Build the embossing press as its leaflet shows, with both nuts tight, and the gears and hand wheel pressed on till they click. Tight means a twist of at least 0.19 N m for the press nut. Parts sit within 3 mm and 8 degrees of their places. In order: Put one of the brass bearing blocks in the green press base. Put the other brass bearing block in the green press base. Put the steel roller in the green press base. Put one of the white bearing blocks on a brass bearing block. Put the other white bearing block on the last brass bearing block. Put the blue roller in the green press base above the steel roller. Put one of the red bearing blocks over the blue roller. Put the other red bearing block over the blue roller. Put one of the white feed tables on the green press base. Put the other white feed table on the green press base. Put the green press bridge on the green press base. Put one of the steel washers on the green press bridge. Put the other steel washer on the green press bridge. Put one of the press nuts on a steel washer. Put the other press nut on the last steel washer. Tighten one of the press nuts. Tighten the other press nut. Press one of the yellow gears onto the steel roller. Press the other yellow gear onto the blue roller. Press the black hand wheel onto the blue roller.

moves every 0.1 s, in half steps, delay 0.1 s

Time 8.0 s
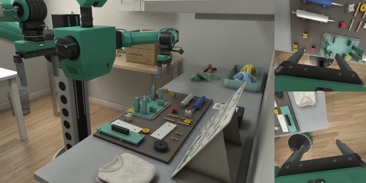C521 R423557421499600500449500414110e341506464 L542594558500600499450499414110e562547649

hold
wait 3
L498498505
hold
hold
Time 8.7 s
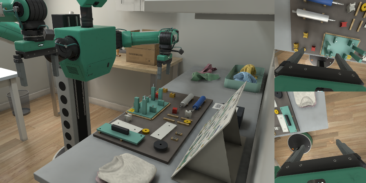C521 R423557421499600500449500414110e341506464 L542594559500600500450500414110e562547649

hold
L505510531501500502460
L513526565503500505460
L519544598505500509460
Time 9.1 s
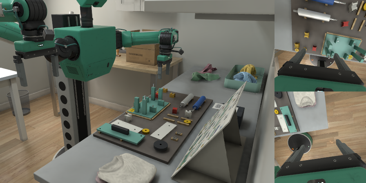C521 R423557420499600500449500414110e341506464 L543597564498600501450500414078e561549655

L521552611506500508462
L521562615507500510500
L520568609507500510500
L518574592505500509500
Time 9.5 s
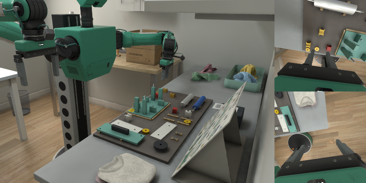C521 R423557421499600500449500414110e341506464 L547608584492600505450500414040e557554672

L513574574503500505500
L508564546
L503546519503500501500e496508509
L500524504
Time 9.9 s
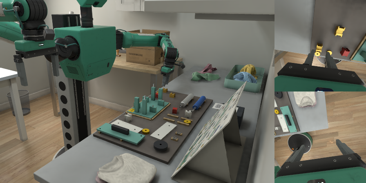C521 R423557421499600500449500414110e341506464 L549622597488599506450500414040e551560686

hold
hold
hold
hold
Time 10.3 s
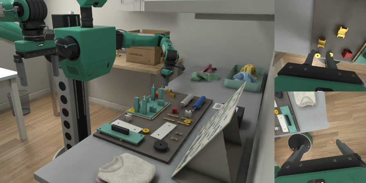C521 R423557421499600500449500414110e341506464 L550624597488599507450501414040e551560686

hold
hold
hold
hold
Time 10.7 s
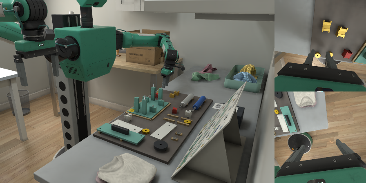C521 R423557421499600500449500414110e341506464 L550624597488599507450501414040e551560686

hold
hold
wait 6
L509476495
L524456485500498500500
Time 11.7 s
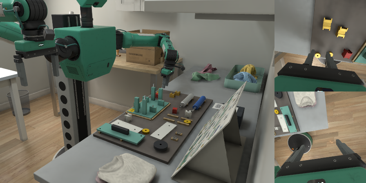C521 R423557421499600500449500414110e341506464 L550623597488599507450501414040e551559685

L555458467499496498500
L581478452499494498500
L584504450500494500500
L570524457
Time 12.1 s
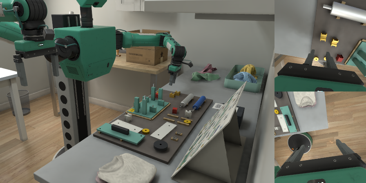C521 R423557421499600500449500414110e341506464 L564618588488599507453500412040e555558676

L542532476499498498500
L518530491e504508487
L503520501e501502497
hold
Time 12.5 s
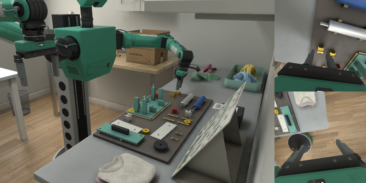C521 R423557421499600500449500414110e341506464 L570623585488599507454500411040e557560672

hold
hold
hold
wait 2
L498514501498496501500
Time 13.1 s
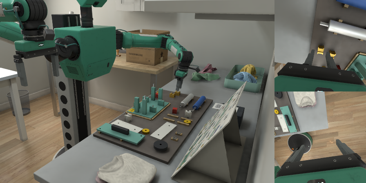C521 R423557421499600500449500414110e341506464 L570624585489599506454500411040e557560672

L496530500498494501500
L496534502500494500500
L498526501
hold
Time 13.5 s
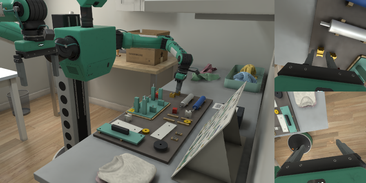C521 R423557421499600500449500414110e341506464 L570628585488599506456500410040e557562672

L498504501
hold
L499498503500500500460
hold
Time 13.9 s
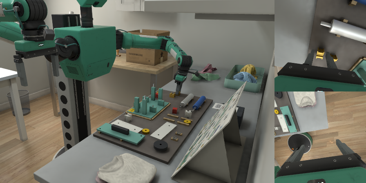C521 R423557421499600500449500414110e341506464 L570630585488599506457500410040e557563672

hold
hold
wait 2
L500462500
L496424497
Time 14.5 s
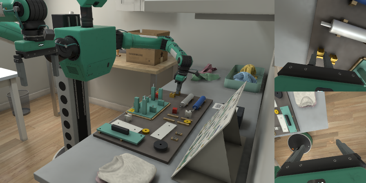C521 R423557421499600500449500414110e341506464 L570630585488599506457500410023e557563672

L481396485500502500500e507460487
L459394469e511460474
L438402444500504500500e517462451
L419416429501506502500e521468431
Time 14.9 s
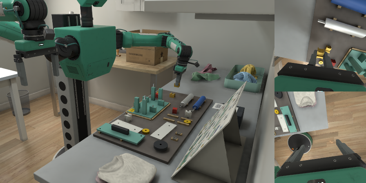C521 R423557421499600500449500414110e341506464 L566612581488599506456500410023e558556670

Re504496498 L407428420501506502500e521470415
L402442415498506501500e517472406
L402460415498506501500
L406476418501506502500
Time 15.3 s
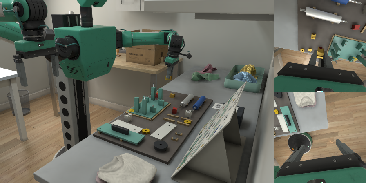C521 R423557421499600500449500414110e342507464 L546596563489599506452500412023e562549649

L431510441501504502500
L460542466498502501500
L484550490
L496540500
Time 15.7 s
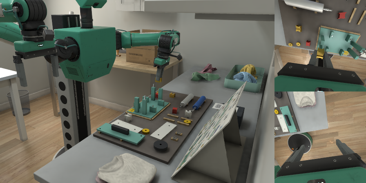C521 R423557420499600500449500414110e342507464 L534599551488599507450500414023e563550638

L499520503
hold
hold
hold
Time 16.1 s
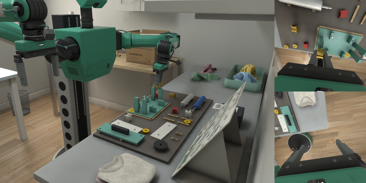C521 R423557421499600500449500414110e342507464 L533604551488599507450500414023e563553637

hold
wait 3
L498502505502502499500
L496504506
L496506506
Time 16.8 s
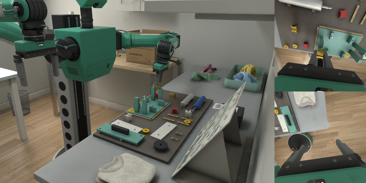C521 R423557421499600500449500414110e342507464 L533604551488599507449500414023e563553637

L497508504
L499510503
L499510503
L499506503
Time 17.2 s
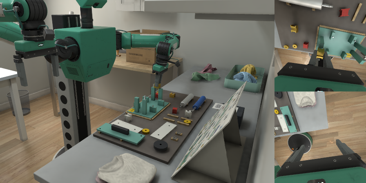C521 R423557421499600500449500414110e342507464 L533606552488599508449501414023e563554637

L499502503
hold
hold
L501526502
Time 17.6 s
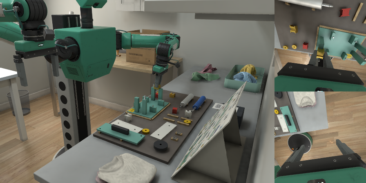C521 R423557421499600500449500414110e342507464 L533608552489599508449501414023e563555637

L501554502
L500570504
L499568503499500498500
L499562503
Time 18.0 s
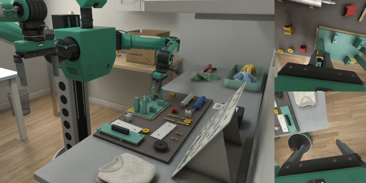C521 R423557421499600500449500414110e342507464 L533619552488599507449500414023e563560637

L499550503
L500526504
L500510504500500500510
hold
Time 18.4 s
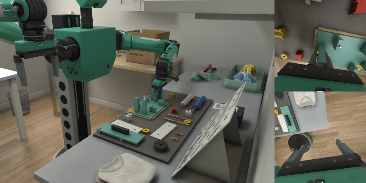C521 R423557421499600500449500414110e342507464 L533627552489599507449501414033e562566637

hold
hold
L500466500e503476496
L500434500
L498406501
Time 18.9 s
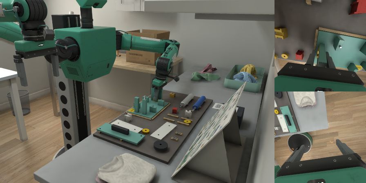C521 R423557421499600500449500414110e342507464 L533623552489599507449501414033e563562637

L501404506
L512420514495500496500
L527448527493500490500
L556482552487498480500
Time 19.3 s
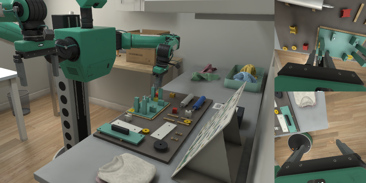C521 R423557421499600500449500414110e342507464 L535606553491599505449500414033e563554641

L577510571483498471508e491492608
L587534581481498467500
L582546577482498469500
L571560564484498472500
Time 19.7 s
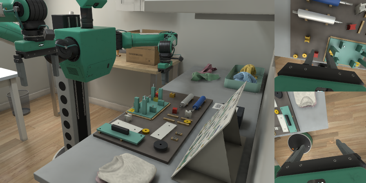C521 R423557421499600500449500414110e342507464 L548608565508600495450500413041e561554659

L552566549487500480500
L528556528494500488500
L511542512
L501522502
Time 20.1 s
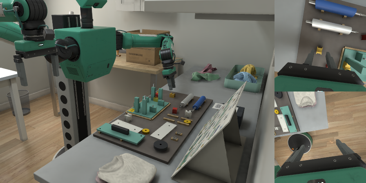C521 R423557421499600500449500414110e342507464 L559621575523596487451500413041e556560675

hold
hold
hold
hold
hold
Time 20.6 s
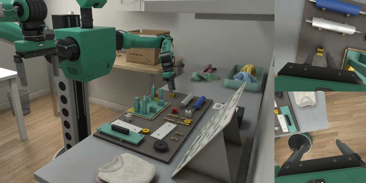C521 R423557421499600500449500414110e342507464 L560624575524596487451500413041e556561675

hold
L498514501499502498500
L498528501
L499530503499502498500e500508496
L501522502
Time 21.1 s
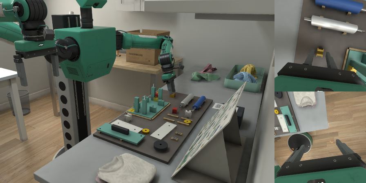C521 R423557421499600500449500414110e342507464 L560627575524596486450500413041e556563675

L499512503
hold
L499498503
L499498503500500500460
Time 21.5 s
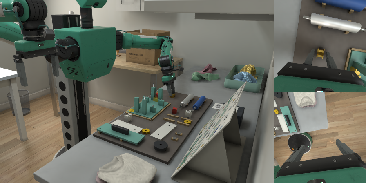C521 R423557421499600500449500414110e342507464 L560630575525596486450500414041e556563675

hold
hold
hold
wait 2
L500462500
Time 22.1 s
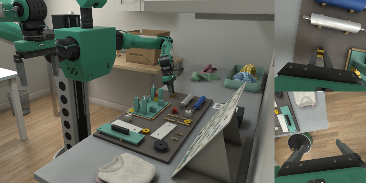C521 R423557421499600500449500414110e342507464 L560630575525596486450501414023e556563675

L498426501
L494406492
L481408481e511458478
L459414451
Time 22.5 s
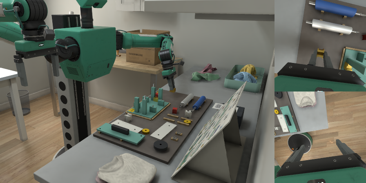C521 R423557421499600500449500414110e342507464 L559616574525596486450500414023e557557673

L436426423
L424438404
L419448400e522472363
L417454399e513468363
